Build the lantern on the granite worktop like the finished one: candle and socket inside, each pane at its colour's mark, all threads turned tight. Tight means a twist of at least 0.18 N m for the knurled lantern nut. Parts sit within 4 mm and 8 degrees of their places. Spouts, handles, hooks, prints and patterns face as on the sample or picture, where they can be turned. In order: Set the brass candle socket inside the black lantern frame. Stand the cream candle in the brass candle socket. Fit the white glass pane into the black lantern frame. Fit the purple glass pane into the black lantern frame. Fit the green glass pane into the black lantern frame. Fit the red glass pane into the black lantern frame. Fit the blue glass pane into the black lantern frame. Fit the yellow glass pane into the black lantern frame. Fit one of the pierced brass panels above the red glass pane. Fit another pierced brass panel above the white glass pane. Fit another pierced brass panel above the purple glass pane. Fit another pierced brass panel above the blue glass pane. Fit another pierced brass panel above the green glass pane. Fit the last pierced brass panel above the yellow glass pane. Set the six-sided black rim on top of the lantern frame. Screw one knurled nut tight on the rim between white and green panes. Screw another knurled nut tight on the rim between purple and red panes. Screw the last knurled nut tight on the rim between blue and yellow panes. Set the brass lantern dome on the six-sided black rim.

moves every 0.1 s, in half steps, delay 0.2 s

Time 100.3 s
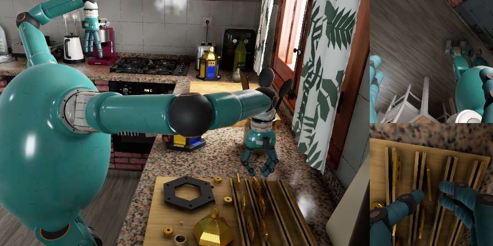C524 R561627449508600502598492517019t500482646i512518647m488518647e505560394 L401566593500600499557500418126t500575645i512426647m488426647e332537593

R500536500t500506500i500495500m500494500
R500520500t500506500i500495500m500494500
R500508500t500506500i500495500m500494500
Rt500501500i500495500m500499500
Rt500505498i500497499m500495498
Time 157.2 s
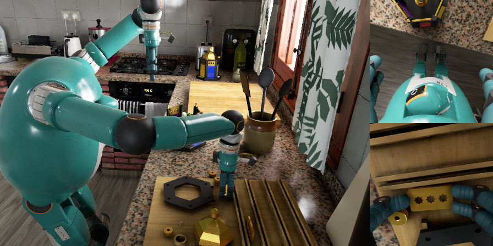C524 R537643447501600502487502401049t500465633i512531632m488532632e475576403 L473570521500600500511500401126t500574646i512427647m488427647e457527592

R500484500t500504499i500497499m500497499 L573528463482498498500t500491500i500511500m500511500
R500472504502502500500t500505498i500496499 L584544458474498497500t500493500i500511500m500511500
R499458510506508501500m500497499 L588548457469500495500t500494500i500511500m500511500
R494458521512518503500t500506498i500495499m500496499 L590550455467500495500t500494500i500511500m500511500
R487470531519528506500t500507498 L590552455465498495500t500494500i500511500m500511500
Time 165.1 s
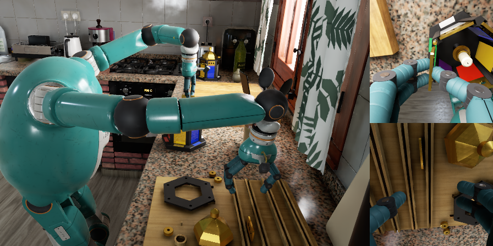C524 R545615409491599507400491498066t500458642i512541643m488541643e475566404 L507600549502600508475508403000t500508644i512492646m488492646e463548605

hold
Lt500482490i500516492m500516492
R500500500
L500502498
L500508498502502498500
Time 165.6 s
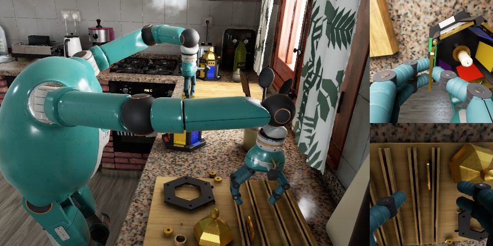C524 R547616402492600500400492498066t500458642i512541643m488541643e478566409 L507600549502600508475508403000t500508644i512492646m488492646e463548605

L498514500504502498500
L498516500
L498520500
L500532500
L500542500
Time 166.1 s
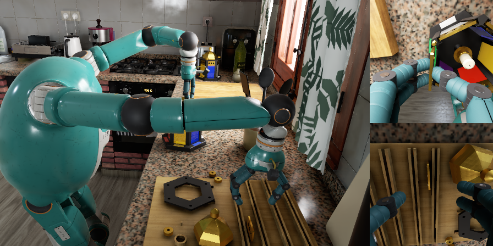C524 R547616402492600500400492498066t500458642i512541643m488541643e478566409 L507604549503600509475510404000t500508644i512493646m488492646e464548605

L500540500
L500528500
L500514500
hold
hold
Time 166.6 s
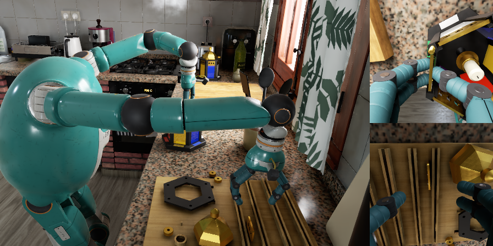C524 R547616402492600500400492498066t500458642i512541643m488541643e478566409 L507612549503600509475510404000t500508644i512493646m488492646e465553606

hold
hold
Rt500495502i500505502m500505502
Rt500485505i500515505m500515505
Rt500475505i500526505m500526505
Rt500474502i500525502m500525502
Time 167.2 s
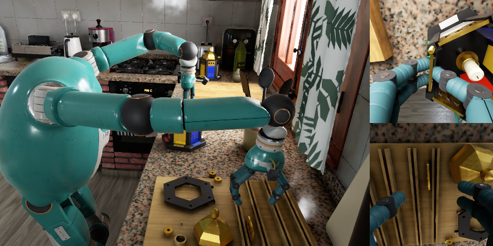C524 R547617402492600500400492498072t500455643i512544644m488544644e478566409 L507612549503600509475509404000t500508644i512493646m488492646e465553606

Rt500483500i500515500m500515500
Rt500491499i500509499m500509499
Rt500496499
Ri500503499
R500502500t500503500i500496500m500496500 Lt500487494i500512495m500512495
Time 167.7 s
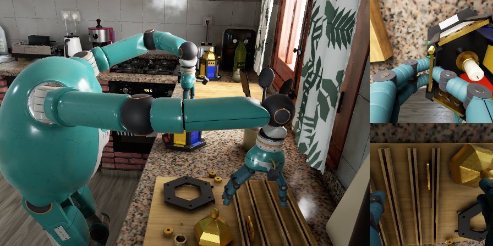C524 R547616402492600500400492498126t500426646i512572647m488573647e478566409 L507612549503600509475510404000t500508644i512493646m488492646e465553606

R502512500t500512500i500488500m500488500 L500502500t500495498i500504498m500504498
R502526500500502500500 Lt500501500i500499500m500499500
R500544502t500510499i500490499m500490499 L500500500t500502500i500498500m500498500
R500552500t500507499i500490499m500490499 L500496500t500503500i500497500m500497500
R500534500t500506500i500489500m500489500 L500480500t500504500i500496500m500496500
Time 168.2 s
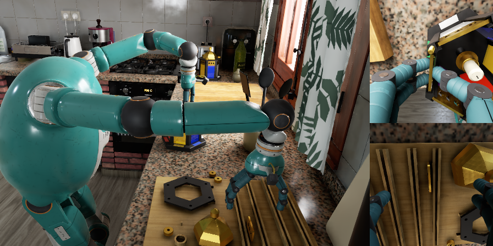C524 R547620402492600500400492499109t500436646i512563647m488563647e478568408 L507612549503600509475509404001t500509645i512491646m488491646e465553606

R500510500t500506500i500488500m500488500 L494462505t500509500i500492500m500492500
Rt500506500i500488500m500488500 L477452528498496500500t500507500
Rt500507500i500488500m500489500 L457452554498492500500e455472553
Rt500508500i500488500m500488500 L444458568498490500500e442472564
Rt500508500i500488500m500488500 L439466572498490502500
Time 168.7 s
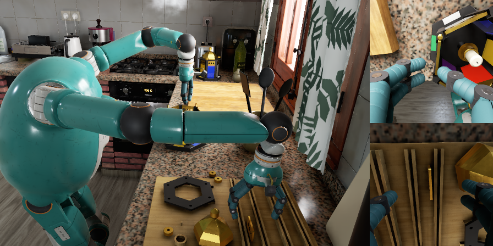C524 R547626402492600501400492499084t500446646i512546647m488546647e478571407 L503604553502600508477509403017t500517645i512484646m488483646e462550608

Rt500509500i500488500m500488500 L437468574496488502500t500501500
Rt500509500i500488500m500488500 L439468574496486502500
Rt500509500i500488500m500488500 L437468574496484502500
Rt500511500i500488500m500488500 L437468574496484502500
Rt500512500i500495500m500495500 L439468574496484500500
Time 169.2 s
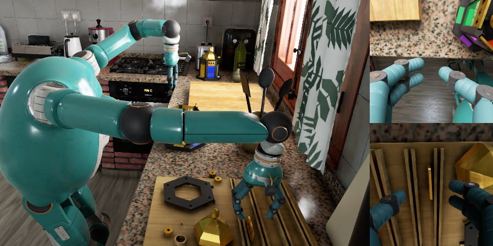C524 R547626402492600501400492499055t500458646i512529647m488530647e478571407 L487594573501600506488506401020t500519645i512482646m488482646e444545627

Rt500512500i500494500m500494500 L439468574496484500500
Rt500513500i500497500 L439468574496486502500
Rt500502499m500497499 L437468574496486502500
Rt500505498i500494498m500494498 L437468574498488502500
Rt500503500i500499500m500499500 L439468572498490500500
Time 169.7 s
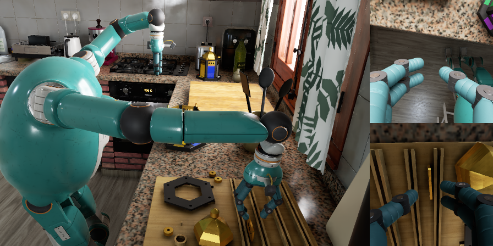C524 R547626402492600501400492499027t500475646i512519647m488520647e478571407 L470585593500600501503501400020t500519645i512482646m488482646e420546641

Rt500507499i500497499m500497500 L448472561498492500500
Rt500509498i500495499m500495499 L458478548500494502500
Rt500502500i500502500m500501500 L478488526500496502500
Ri500503501 L495496509
Rm500504501
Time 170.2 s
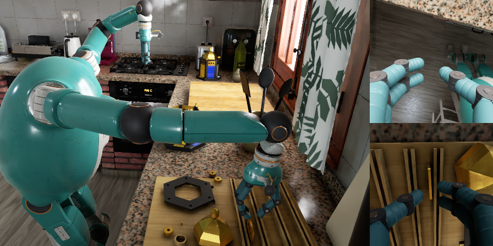C524 R547626402492600500400492499015t500482644i512515646m488515646e478571407 L456578610500600500511500401020t500519645i512482646m488482646e398549645

Rt500499501
R500504500t500503500i500496500m500497500
R498522500t500504500i500495500m500496500
R498540500t500504500i500495500m500496500
R500544500t500504500i500495500m500496500
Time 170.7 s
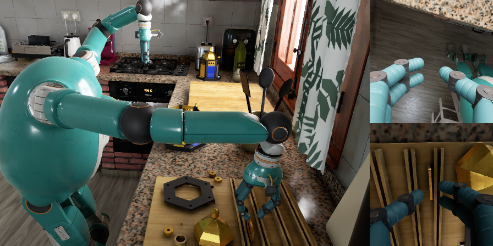C524 R547627402492600500400492499018t500482645i512517647m488517646e478571407 L456578610500600500511500401020t500519645i512482646m488482646e397549645

R500536502498500498500t500504500i500495500m500496500
R500520500t500504500i500495500m500496500
Rt500504500i500495500m500496500
Rt500504500i500495500m500496500
Rt500504500i500495499m500496500
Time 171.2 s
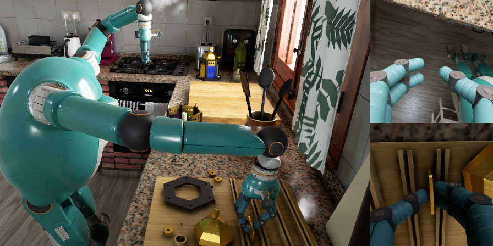C524 R547636402492600499400492499005t500488645i512510647m488511646e477575406 L456578610500600500511500401020t500519645i512482646m488482646e397549645

Rt500499500i500499499m500495500
Rt500504498i500496498m500498499
Rt500512494i500490495m500492496
Rt500520490i500485493m500488493
Rt500520489i500484492m500486492
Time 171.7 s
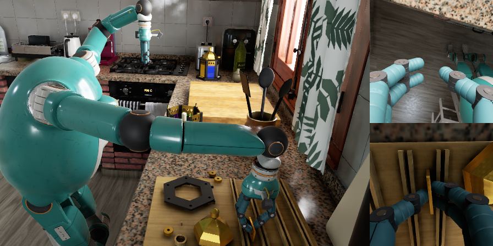C524 R547636402492600499400492499001t500489645i512507647m488508647e477575406 L456578610500600500511500401020t500519645i512482646m488482646e397549645

Rm500486493
R498496500
R498480502
R497460508502498500500t500518490
R484452540502492500500
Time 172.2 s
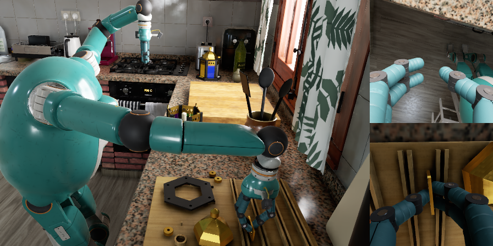C524 R547635402492600499400492499000t500491644i512506646m488507646e477575405 L456578610500600500511500401020t500519645i512482646m488482646e397549645

R471454575500484500500e478462476
R461460596500476500500
R456462605500472502500
R456466609500468502500
R456466611502464502500
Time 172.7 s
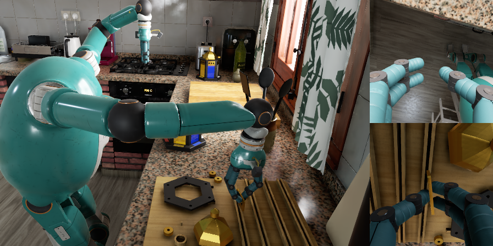C524 R540623419493600498401493485000t500491644i512506646m488507646e472567401 L456578610500600500511500401020t500519645i512482646m488482646e397549645

R456464609502462502500
R456464609500462500500
R456466609500460500500
R456466609500458502500
R456466609502458502500e524480544
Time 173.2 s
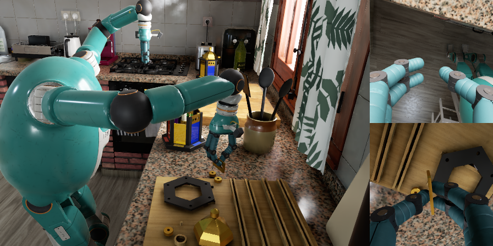C524 R528614448494600495412492452000t500491644i512506646m488507646e473562403 L456578610500600500511500401020t500519645i512482646m488482646e397549645

R456466609502458502500
R456466607500458500500
R458464607500460500500
R456464607500462502500
R456466609502464502500
